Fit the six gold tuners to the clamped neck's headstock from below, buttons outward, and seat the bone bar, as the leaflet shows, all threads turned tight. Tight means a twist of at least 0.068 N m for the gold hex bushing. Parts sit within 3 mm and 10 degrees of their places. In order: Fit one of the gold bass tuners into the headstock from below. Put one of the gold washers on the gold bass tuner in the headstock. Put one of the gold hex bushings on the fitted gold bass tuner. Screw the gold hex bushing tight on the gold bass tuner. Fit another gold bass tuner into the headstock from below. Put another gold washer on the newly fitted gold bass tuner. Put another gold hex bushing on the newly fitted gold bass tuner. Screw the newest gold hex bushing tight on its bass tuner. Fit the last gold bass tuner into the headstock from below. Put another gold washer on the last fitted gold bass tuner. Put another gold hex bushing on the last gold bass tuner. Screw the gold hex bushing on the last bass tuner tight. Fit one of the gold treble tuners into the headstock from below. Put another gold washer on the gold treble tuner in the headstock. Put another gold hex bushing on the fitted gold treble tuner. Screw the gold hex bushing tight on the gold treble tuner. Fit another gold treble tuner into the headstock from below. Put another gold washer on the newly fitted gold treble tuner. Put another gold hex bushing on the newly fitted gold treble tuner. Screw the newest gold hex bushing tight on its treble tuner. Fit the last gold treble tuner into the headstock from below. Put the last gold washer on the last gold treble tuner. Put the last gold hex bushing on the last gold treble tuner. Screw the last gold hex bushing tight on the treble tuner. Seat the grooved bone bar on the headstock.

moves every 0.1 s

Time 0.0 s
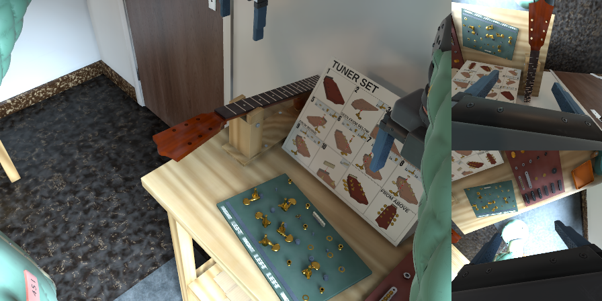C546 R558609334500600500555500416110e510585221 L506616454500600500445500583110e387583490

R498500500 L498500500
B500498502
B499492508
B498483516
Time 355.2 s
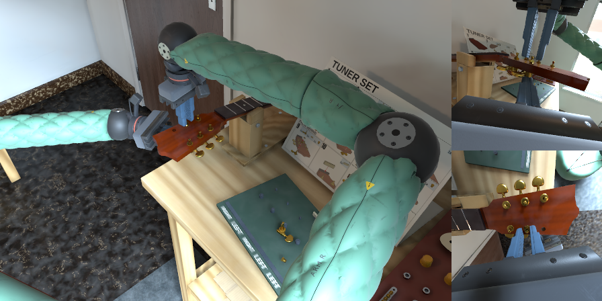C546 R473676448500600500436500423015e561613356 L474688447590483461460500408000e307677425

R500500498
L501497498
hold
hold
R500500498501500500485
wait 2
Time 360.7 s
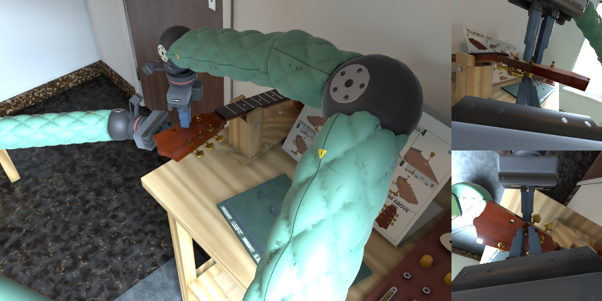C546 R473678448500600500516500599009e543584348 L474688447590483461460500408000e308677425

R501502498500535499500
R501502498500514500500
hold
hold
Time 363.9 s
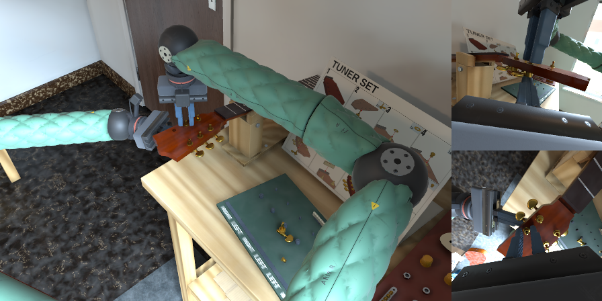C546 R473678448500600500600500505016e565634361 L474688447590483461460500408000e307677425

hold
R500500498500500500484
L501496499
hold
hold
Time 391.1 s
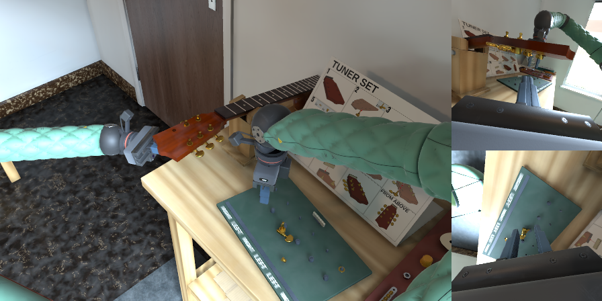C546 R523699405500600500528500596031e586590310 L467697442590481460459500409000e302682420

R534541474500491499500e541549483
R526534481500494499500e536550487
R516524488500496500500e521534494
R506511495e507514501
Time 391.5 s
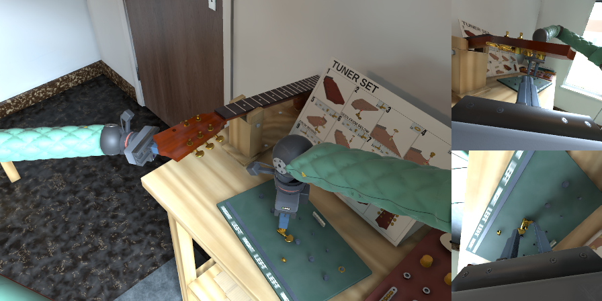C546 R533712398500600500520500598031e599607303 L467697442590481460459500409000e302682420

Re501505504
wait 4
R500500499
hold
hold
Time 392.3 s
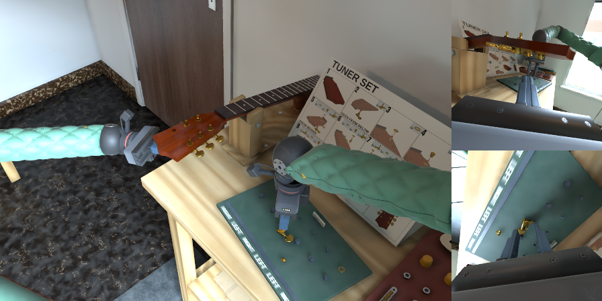C546 R533712398500600500520500598031e600608303 L467697442590481460459500409000e302682420

R499503500500500500486
R499506500
R500509499
R500511499
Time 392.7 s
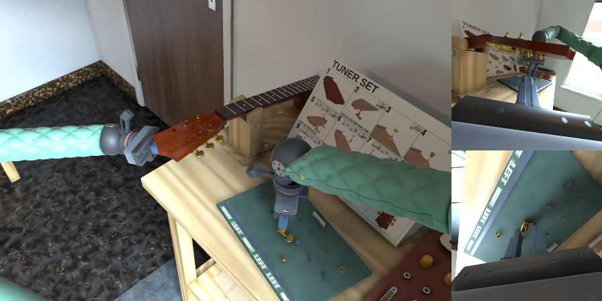C546 R532714398500600500520500598017e600608304 L467697442590481460459500409000e302682420

R500511498
R500510499
hold
hold
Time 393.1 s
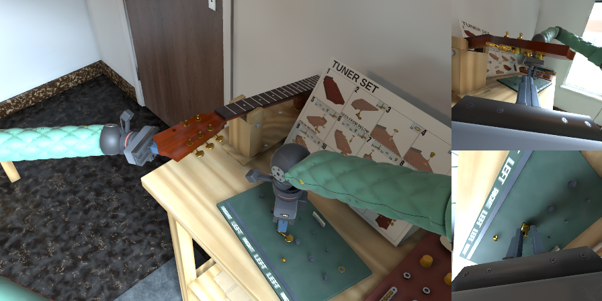C546 R532718398500600500520500598017e600610306 L467697442590481460459500409000e302682420

hold
R500501498500500500483
hold
hold
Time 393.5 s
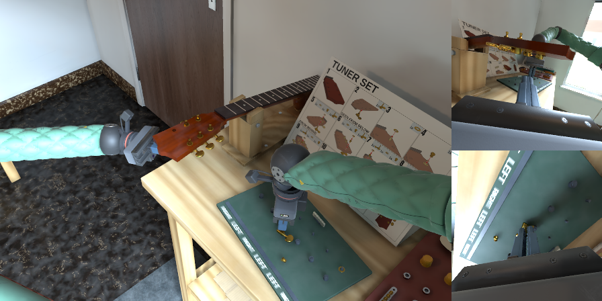C546 R532718398500600500520500598005e600610306 L467697442590481460459500409000e302682420

hold
hold
hold
R501498499
R501495499
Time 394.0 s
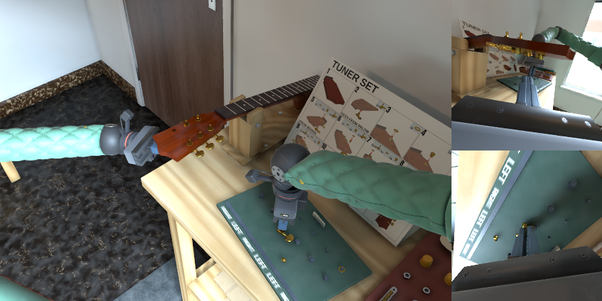C546 R532717398500600500520500598005e600610306 L467697442590481460459500409000e302682420

R500489499501498500500
R499486498500493500500
R493487494500478500500
R487491490500465500500e501503500
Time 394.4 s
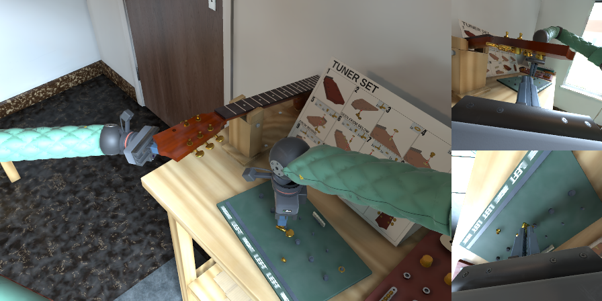C546 R530712397500600500498500600005e600609304 L467697442590481460459500409000e302682420

R489502491500465500500
R494512495500475500500
R498515498500487500500
R500513498
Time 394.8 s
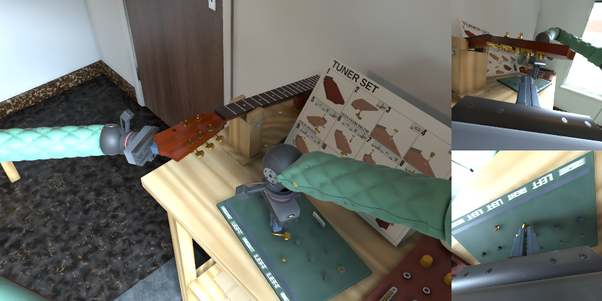C546 R528716396500600500468500595005e601612305 L467697442590481460459500409000e302682420

R500508498
R500505498
hold
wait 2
R501501499500499500527
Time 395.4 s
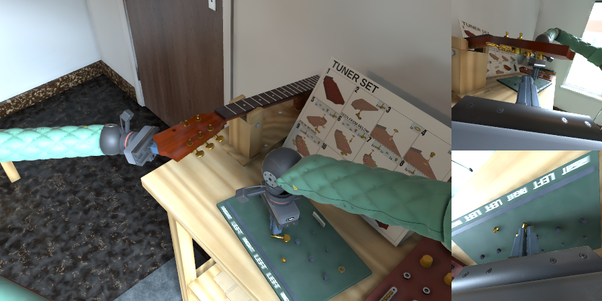C546 R528718395500600500468500595005e601613306 L467697442590481460459500409000e302682420

hold
hold
R500500499
hold
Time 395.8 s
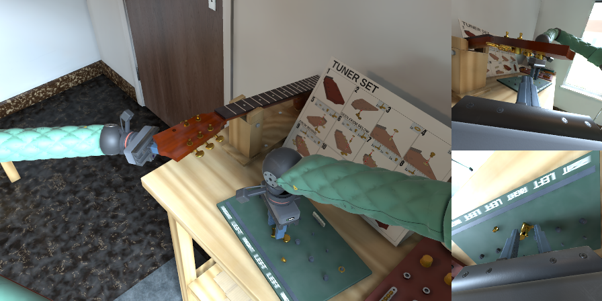C546 R528718396500600500468500595032e601613306 L467697442590481460459500409000e302682420

hold
R500499499
R500496499
R501489498501504500500
R503482497500509500500
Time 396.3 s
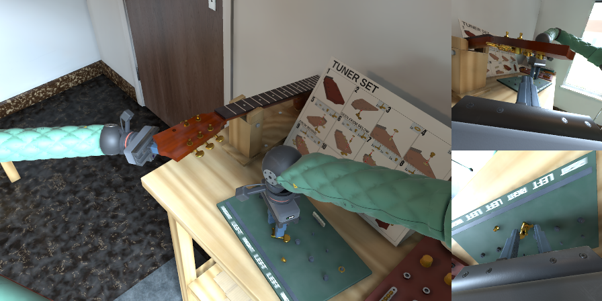C546 R528716396500600500468500595032e601613305 L467697442590481460459500409000e302682420

R509484494500521500500e500489489
R519495490500536500500
R522507489500539500500e512511484
R516512493500531500500e513520492
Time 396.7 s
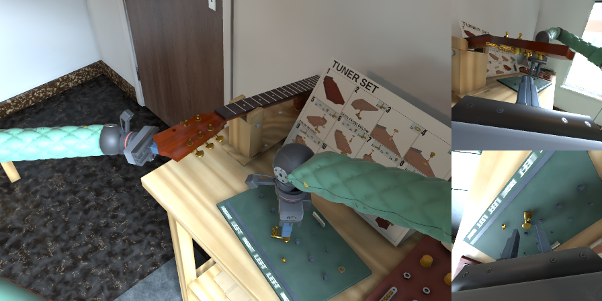C546 R534712393500600500511500599032e603611298 L467697442590481460459500409000e302682420

R507511497500517500500
R501506499500508500500
hold
hold
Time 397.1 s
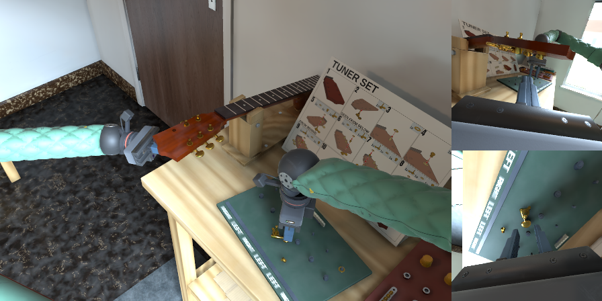C546 R535715392500600500527500596032e605614298 L467697442590481460459500409000e302682420

hold
hold
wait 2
R500505499
R500511499500499500500
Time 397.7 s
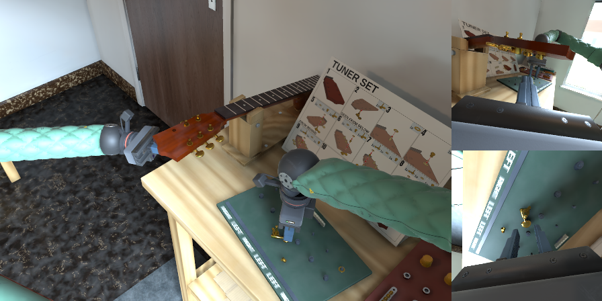C546 R535716392500600500527500596032e605614298 L467697442590481460459500409000e302682420

R501516500
R501519500500498500500
R501515499
R500509498
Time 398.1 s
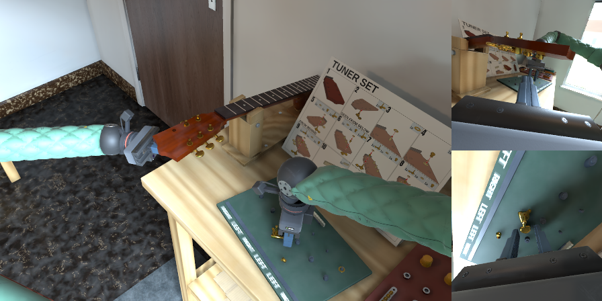C546 R536722393500600500525500597032e606618300 L467697442590481460459500409000e302682420

R500504498
hold
hold
hold
R500500499500500500469
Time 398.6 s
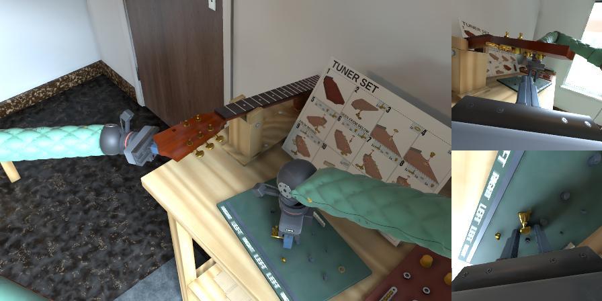C546 R536723392500600500525500597032e606618300 L467697442590481460459500409000e302682420

hold
hold
R500501499
hold
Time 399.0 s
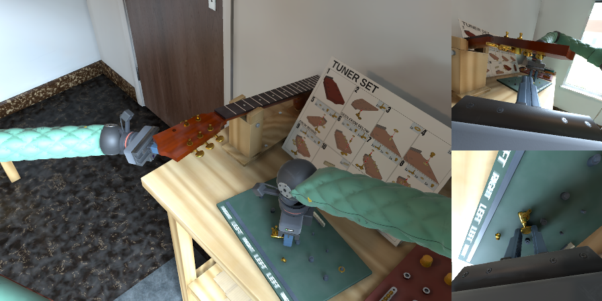C546 R536723392501600500525500597021e606618301 L467697442590481460459500409000e302682420

hold
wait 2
R500498499
R499492500501499500500
R493479503501492500500
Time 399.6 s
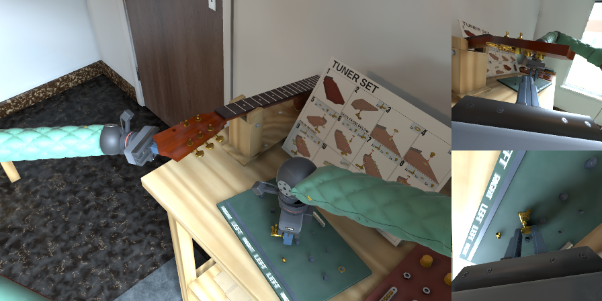C546 R535721393500600500523500597021e606618300 L467697442590481460459500409000e302682420

R485467509500482500500e492488508
R474457517500471500500e486485518
R465453523500463500500e481483526
R460451527500459501500e478485532
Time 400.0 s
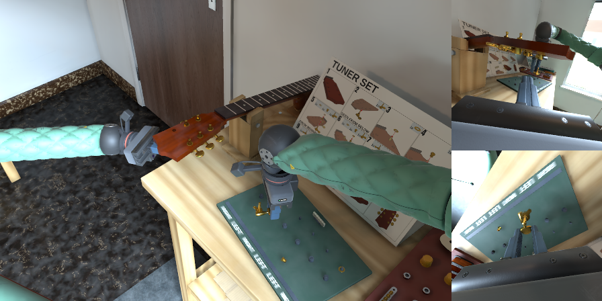C546 R524703401501600500479500598021e600611306 L467697442590481460459500409000e302682420

R459454528500460501500e477488534
R458456529500460500500
R456458530500459500500
R454460531500459501500
